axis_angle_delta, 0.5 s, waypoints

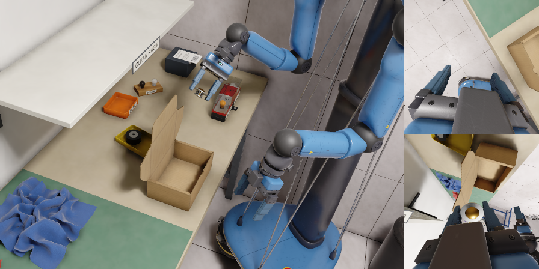R 458 -155 281, 68 31 -67, -70 55 -46, 51. L 469 215 142, 34 0 -94, 0 -100 0, 94. Base. Camera 1053 858 1085, -40 -65 -64, -89 44 11

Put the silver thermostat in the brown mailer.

right position: 1.9 9.9 -5.0; rotation: -0.60 0.63 0.49 25.2; gripper: 4.1
left position: 0.1 0.0 0.0
base: 0.0 0.0 0.0
